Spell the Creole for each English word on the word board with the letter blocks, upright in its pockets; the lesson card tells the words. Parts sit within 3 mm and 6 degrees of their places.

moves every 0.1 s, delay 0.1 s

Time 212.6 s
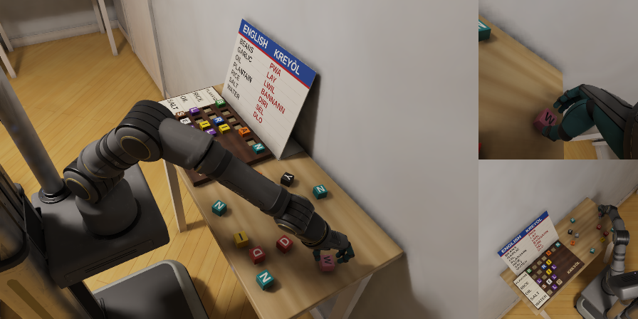C544 R554678354500600500600500504037t512515605i518564605m503564605e462595368

hold
hold
R501509501t500504500i500497500m500497500
R501516501500501500500t500506500i500495500m500495500
R500515501t500506499m500495500
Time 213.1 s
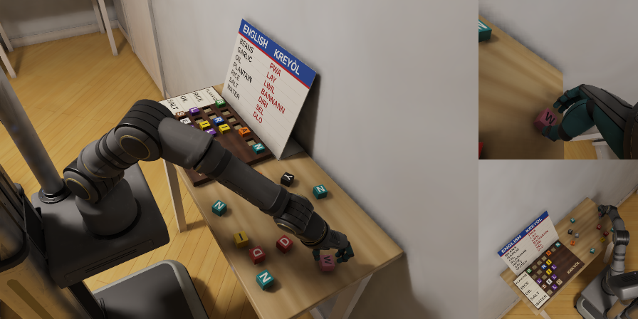C544 R554680354500600500600500504034t512516605i518562605m503562605e462596367

R500507501t500506499i500495500m500495500
Rt500501500i500498500m500499500
Rt500504499m500499499
R500498500t501509498i499496499m500498499
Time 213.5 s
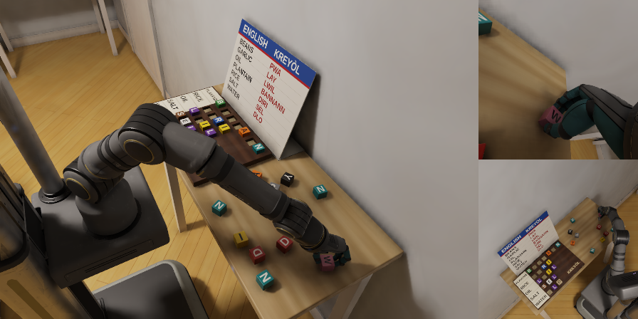C544 R554683354500600500600500503028t512519605i518559605m503559605e463596367

R500495500t501512497i499494498m500496498
R500487500m500496499
R500480500i500493499
R500476500i500493499
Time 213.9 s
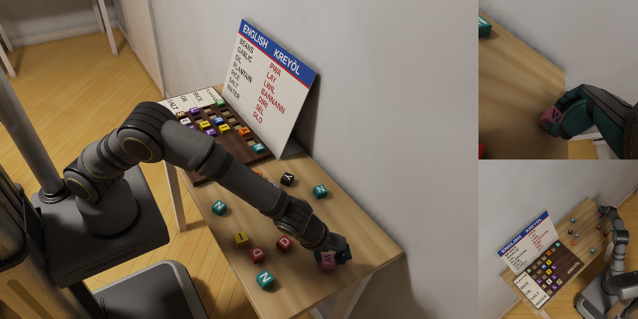C544 R554679354500600500600500503026t513521604i517559605m503559605e462595368

R500477500
R500485501
R501492500
hold
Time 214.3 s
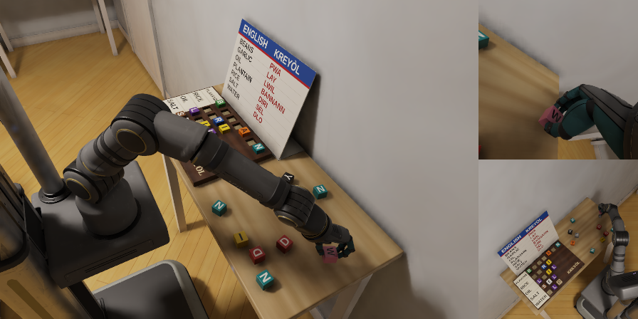C544 R554673354500600500600500503026t513521604i518559605m503559605e460593369

hold
hold
R497494505500499501500
R493489512501498501500
R484486525501497502500
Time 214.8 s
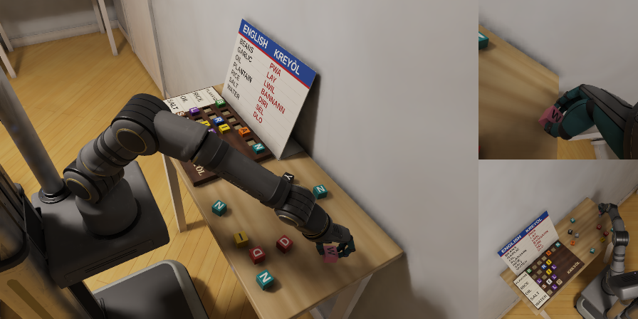C544 R554672354499600500600501504026t513521604i518559605m503559605e460593370

R476487538501496503500
R470490548501495503500
R468494552501494503500
R467497553502494503500
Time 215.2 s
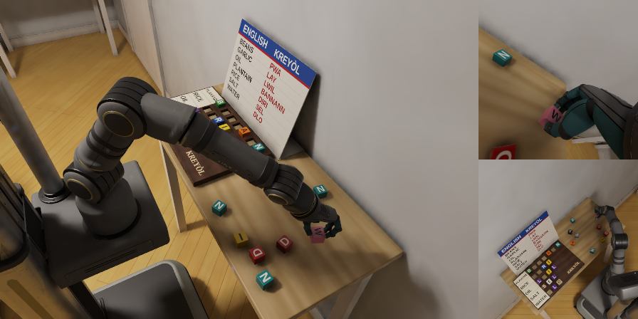C544 R545667369497600501600503509026t513521604i518559605m503559605e451585377

R466499554502495504500
R466500554502495504500
R466500554501495504500
R466500554502495504500
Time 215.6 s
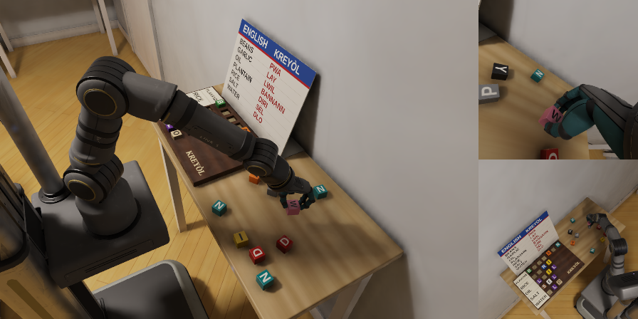C544 R534667386493600503599506515026t513521604i518559605m503559605e444581382

R466500554502495504500
R467500554502494503500
R467500554502494503500
R467500554502495503500
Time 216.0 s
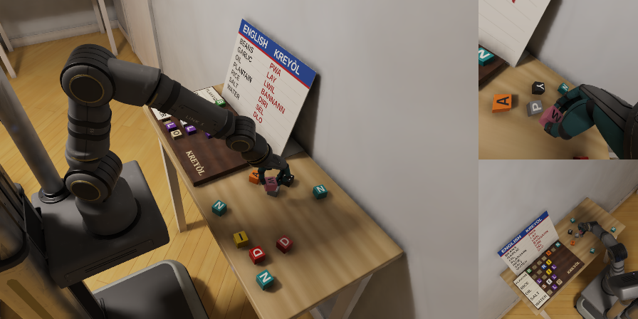C544 R520667409489599504597510523026t513521604i518559605m503559605e434577387

R466500554502495504500
R466500554502495504500t500510498m501495499
R467499553502495503500
R467500553502495503500
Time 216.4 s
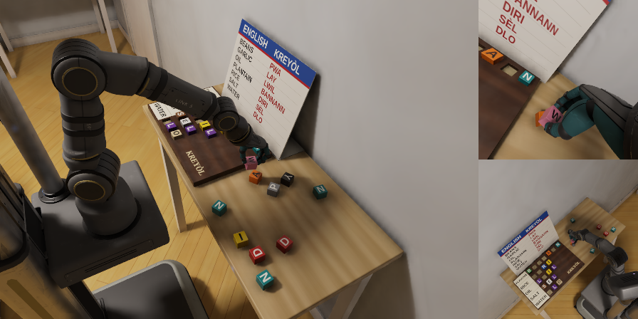C544 R508667429484599505595513529026t512521604i518559605m504559605e429577390

R467500554502495503500
R466500554503495503500
R466500554503495503500
R466500553503495503500
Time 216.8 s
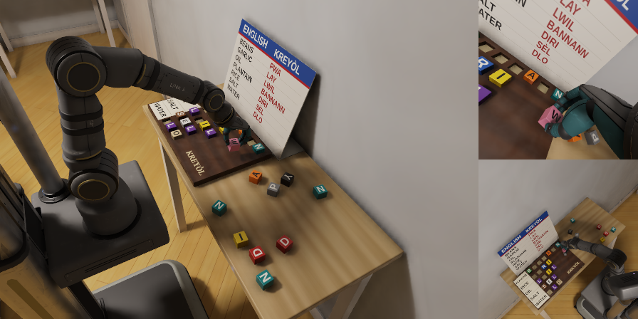C544 R495667449481598507592516535026t512521604i518559605m504559605e429577392

R467500554502494503500
R467499554503494503500
R467500554503495503500
R466501553503495503500
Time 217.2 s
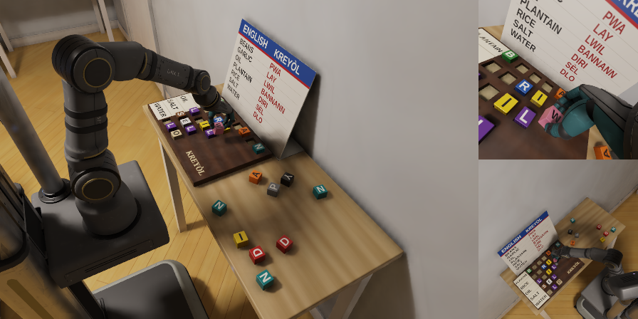C544 R485667466477597508589518541026t512520604i518559605m504559605e431578396

R467503552503495503500
R471508546503496503500
R476512539502497502500
R485515524501498501500
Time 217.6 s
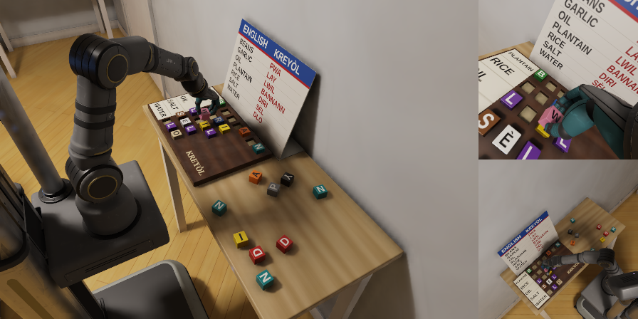C544 R472669487473596509586520547026t512520604i518559605m504559605e437581406

R493516512
R498512502
R500506500
hold
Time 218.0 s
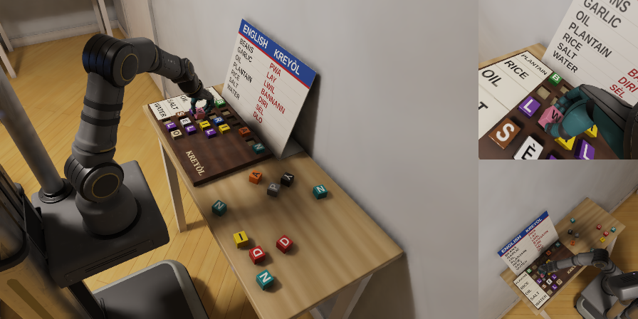C544 R468674492472596509585520549026t512520604i518559605m504559605e438583409

R501500499
R501500499
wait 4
R501499499
hold
hold
R501500499
hold
hold
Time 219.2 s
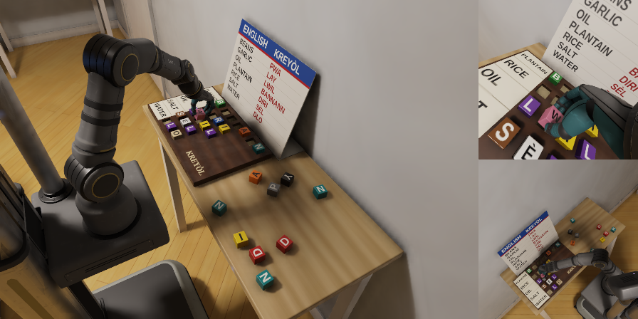C544 R469674492472596510585520549026t512520604i518559605m504559605e438583409

R501504499500501501500
R501507499499502501500
R502507499
R502504499t502510498m499496498
R503502499
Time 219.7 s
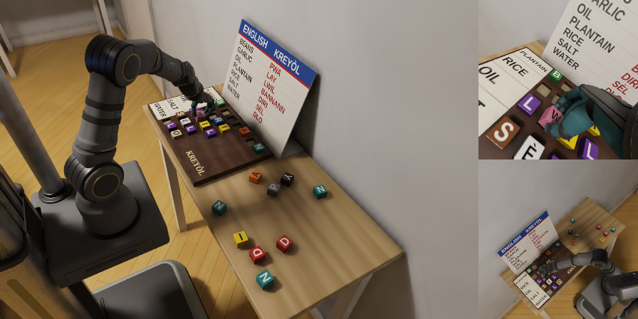C544 R469677491472595509586521547026t512520604i518559605m504559605e439584411

R503501499
R502502499499500497500
R499503499498500493500
R496505500496500487500e487500509
